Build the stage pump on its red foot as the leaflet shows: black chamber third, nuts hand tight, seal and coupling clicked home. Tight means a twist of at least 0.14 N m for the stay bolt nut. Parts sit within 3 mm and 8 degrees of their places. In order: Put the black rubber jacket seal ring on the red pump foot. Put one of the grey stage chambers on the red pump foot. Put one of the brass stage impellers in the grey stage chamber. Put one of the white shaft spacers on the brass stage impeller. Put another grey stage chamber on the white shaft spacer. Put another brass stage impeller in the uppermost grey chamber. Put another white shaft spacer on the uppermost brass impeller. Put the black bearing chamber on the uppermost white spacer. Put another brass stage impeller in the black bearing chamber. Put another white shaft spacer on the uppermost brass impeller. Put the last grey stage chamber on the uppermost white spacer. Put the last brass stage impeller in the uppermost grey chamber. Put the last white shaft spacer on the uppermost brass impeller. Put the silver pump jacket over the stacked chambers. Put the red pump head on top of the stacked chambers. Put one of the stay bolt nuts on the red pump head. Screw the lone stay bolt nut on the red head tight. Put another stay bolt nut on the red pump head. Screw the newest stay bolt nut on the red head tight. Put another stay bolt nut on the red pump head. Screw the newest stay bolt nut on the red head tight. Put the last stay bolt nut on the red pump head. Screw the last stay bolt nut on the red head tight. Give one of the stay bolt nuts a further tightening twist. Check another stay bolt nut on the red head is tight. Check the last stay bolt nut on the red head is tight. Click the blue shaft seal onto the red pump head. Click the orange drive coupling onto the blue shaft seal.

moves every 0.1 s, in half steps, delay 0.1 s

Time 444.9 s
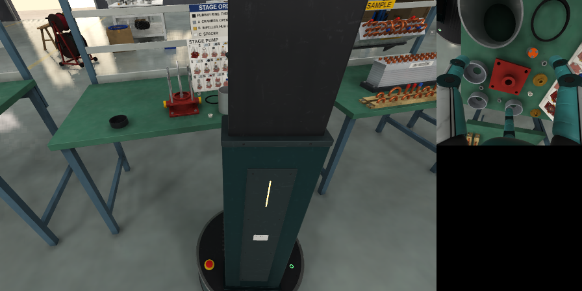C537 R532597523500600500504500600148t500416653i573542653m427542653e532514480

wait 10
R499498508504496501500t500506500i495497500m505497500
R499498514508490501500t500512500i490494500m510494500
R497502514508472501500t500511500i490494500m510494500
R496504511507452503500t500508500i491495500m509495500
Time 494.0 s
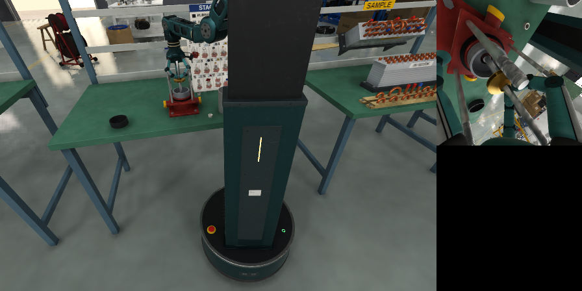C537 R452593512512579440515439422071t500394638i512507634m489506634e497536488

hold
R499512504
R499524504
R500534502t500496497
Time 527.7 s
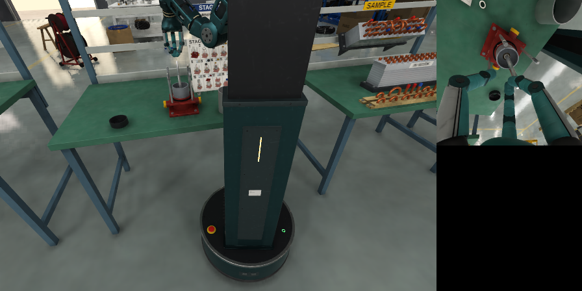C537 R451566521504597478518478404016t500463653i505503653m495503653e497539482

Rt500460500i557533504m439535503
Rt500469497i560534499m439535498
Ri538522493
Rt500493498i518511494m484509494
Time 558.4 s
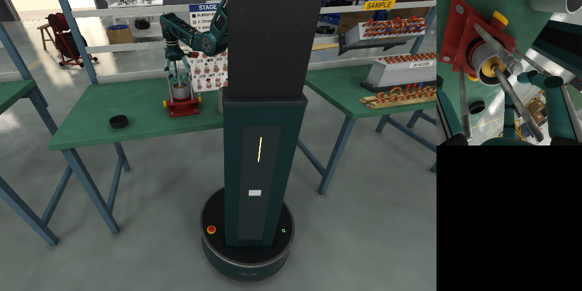C537 R452591512513586451519449416092t500385631i521512648m480512648e496547486

R500426500559500513500
R498412500553498512500i498499501m501499501
R500406500543498508500i500500502m500500502
R500422500529500506500i501501502m499501502
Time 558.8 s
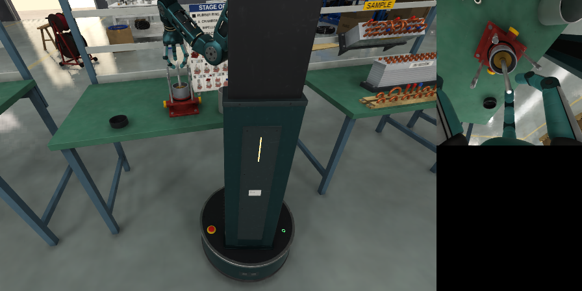C537 R452574513505599489522488403088t500385631i518510650m482510649e499553476

R500448502518500503500i502501502m499501502
R500474502510500502500m498501502
R500490500
R500498500
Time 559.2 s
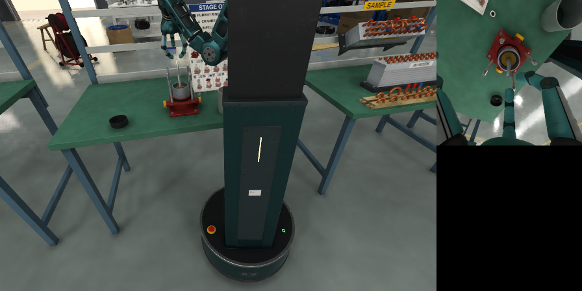C537 R452565514502600501522501402091t500385631i520512652m480511652e497552473

hold
hold
Rt500502503i506503502m495503502
Rt500511510i521512505m479512505
Rt500519514i537521504m467519504
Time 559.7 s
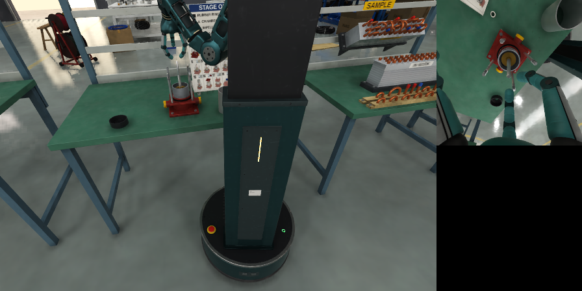C537 R452565514502600501522500402096t500386633i523514653m477513654e497552473

Rt500521514i542524499m461523500
Rt500518510i529517496m467519495
Rt500512507i518511495m479512495
Rt500506503
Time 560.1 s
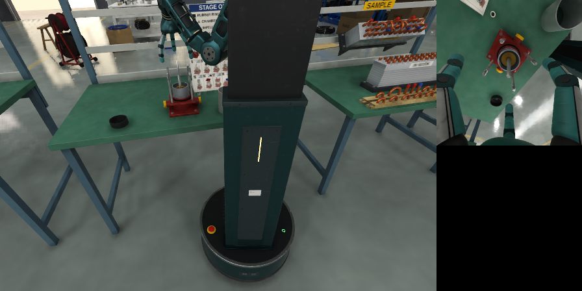C537 R452565514502600501522500402145t500411650i567538655m433538655e497552473

hold
Rt500505500i500500499m500500499
R505502505500508500500t500513501i494497500m506497500
R512504514500520500500t500513500i490494500m510494500
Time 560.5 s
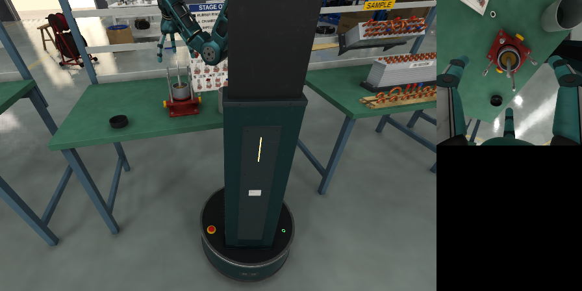C537 R452565514502600501521500402148t500418652i571541653m429541653e497552473

R527514532504542501500t500510500i490494500m510494500
R542526549506562503500t500506500i491495500m509495500
R559540562509574506500t500505500i491495500m509495500
R574548571511580504500t500504500i490494500m509495500
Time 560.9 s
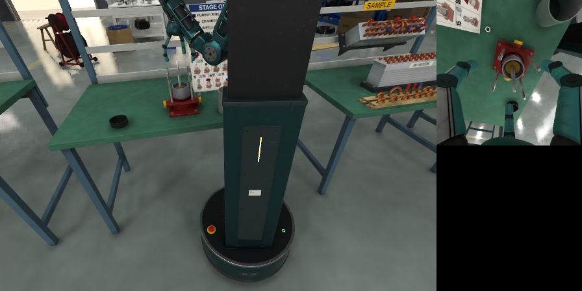C537 R459569522501600503487503401120t500432653i559534653m441534653e499553475

R587554576511574504500t500505500i490494500m509495500
R596556573509562504500t500507500i490494500m509495500
R604556565506544503500t500508500i490494500m509495500
R609556557502528500500t500508500i490494500m510494500
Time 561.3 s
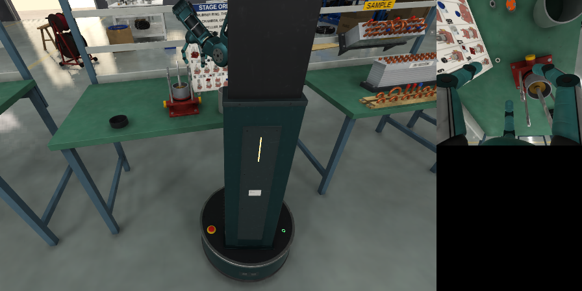C537 R478580537501600509441508420096t500439653i546527653m452528653e507555477

R614554552500514500500t500508500i490494500m510494500
R617552547498504500500t500508500i489494500m510494500
R618550543496498499500t500508500i489494500m511494500
R620550541496494499500t500511500i489494500m511494500
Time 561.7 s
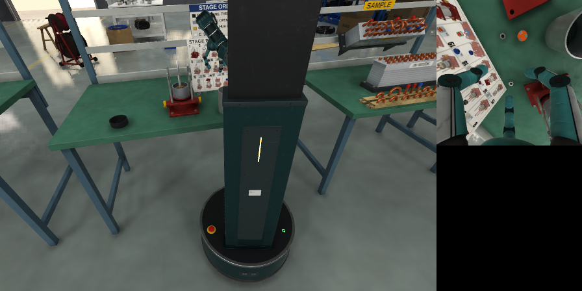C537 R502592547501600507433506426071t500449653i534519653m464521653e519559477

R621552537496490499500t500512500i489494500m511493500
R622552535496488499500t500512500i495497500m507496500
R622554533496486499500t500513499i496497499m506497499
R620556531496484499500t500513499
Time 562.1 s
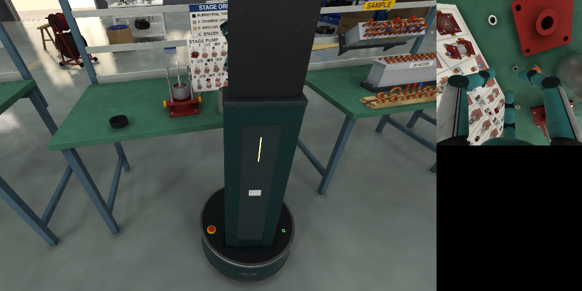C537 R528603555500600503438503422044t500464653i523513653m476514653e528560476

R614558530496484499500t500502499i494497498m505497498
R605558528498486498500t500500501i499500500m501500500
R574550520500490498500t500501500
R541540512t500507498i495497498m505497498
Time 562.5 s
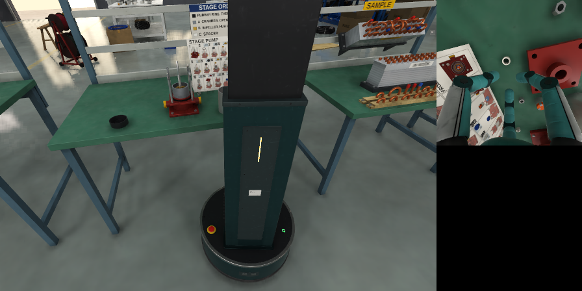C537 R551616560500600499446499416035t500470653i520512652m479512652e535559479

R515522507502496498500t500501500i501500501m500500501
R504510503t500500501i499500500m501500500
R500502500t500505499i494497498m506496498
Rt500502500i502501500m498501500
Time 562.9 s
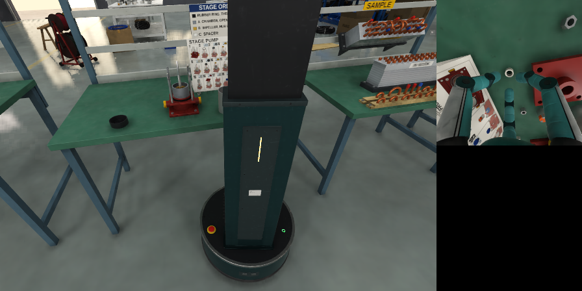C537 R554620561500600500447500415030t500474652i519511652m481511652e537559480

Rm497502501
R500510500i505503502
R500524500
R500534500
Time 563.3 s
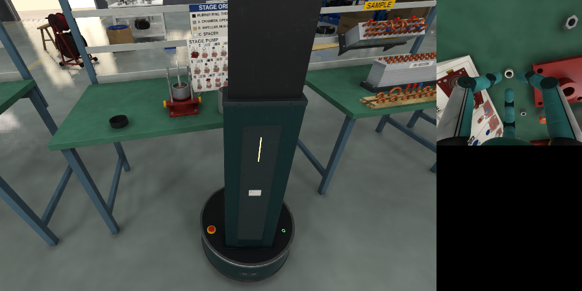C537 R554621561500600500448500415031t500476652i521512652m479512652e537559480

R500538500
R500532500
R500524500
R500514500500500500500
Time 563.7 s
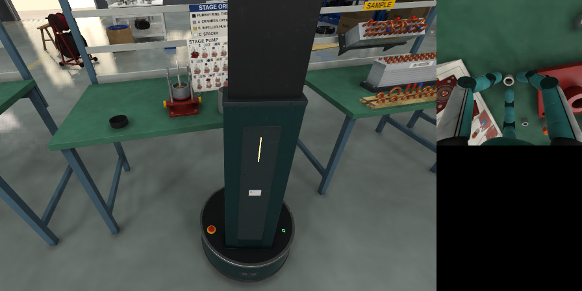C537 R554628561500600500448500415032t500476652i521512653m479512652e537559481

hold
hold
Rt500504500i496498500m503498500
Rm504498500
Rt500504500i496498500m504498500
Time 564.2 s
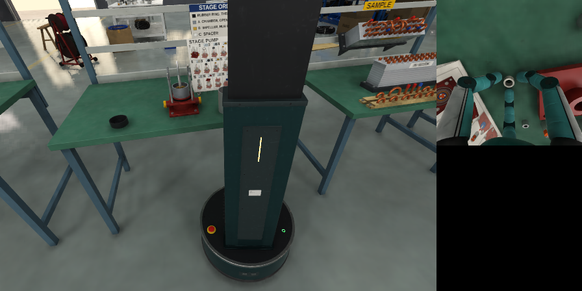C537 R554629561500600500448500415031t500477652i521512652m480512652e537558482

Rt500504500i496498500m504498500
Rt500504500i496498500m504498500
Rt500504500i496498500m504498500
Rt500504500i496498500m504498500
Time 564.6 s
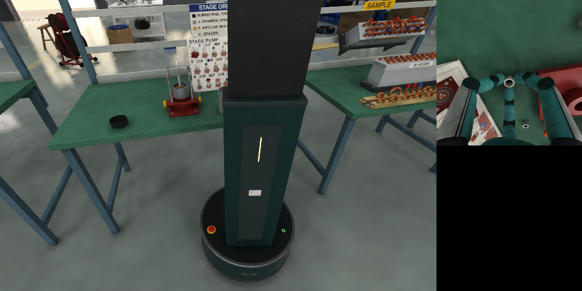C537 R554629561500600500448500415020t500482652i516509652m484509652e537558481

Rt500502499i497498498m503498498
Rt500505497i493496496m507496496
Ri492495495m508495495
Rt500505497i493496496m507496496
hold
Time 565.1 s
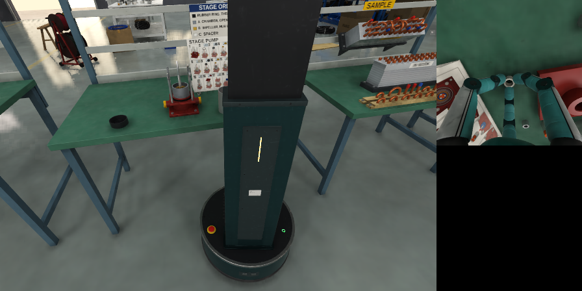C537 R554629561500600500448500415016t500483652i514508652m486508652e537558481

Rt500505498
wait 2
R500490498
R500474498
R498456500
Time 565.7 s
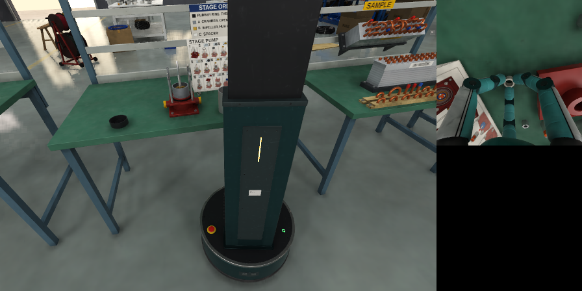C537 R554629560500600500448500415016t500483652i514508651m486508651e537559481

R493442497
R468432486500494500500
R442426475498490500500
R418424462498486500500
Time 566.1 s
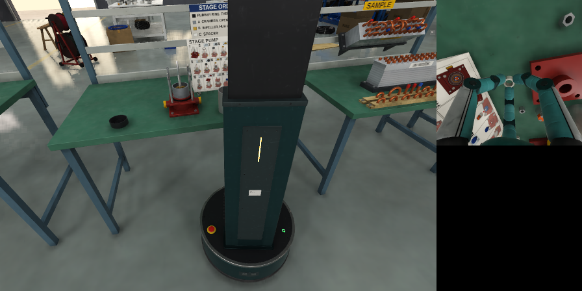C537 R552617559500600501449501414016t500483652i514508651m486508651e536560478

R403424455498484500500
R395428452498480502500
R393430451498478502500
R393432451498478502500
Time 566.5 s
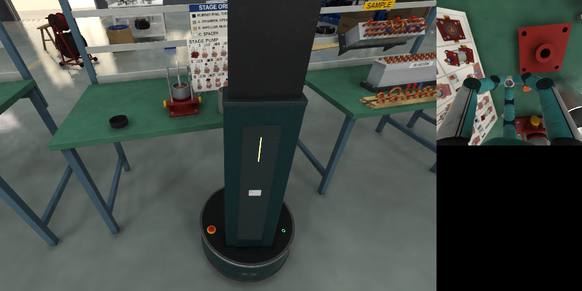C537 R532601551501600500459501409016t500483652i514508651m486508651e532561471

R394434449498478502500
R392436449498476502500
R390436448498476502500
R388436448498476502500
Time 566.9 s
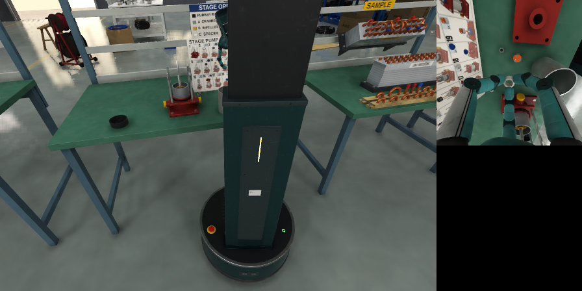C537 R510587541501600500475501403016t500483652i514508651m486508651e527561470

R388438448498476502500
R388440448498476502500
R388442448498476502500
R386444446500476502500
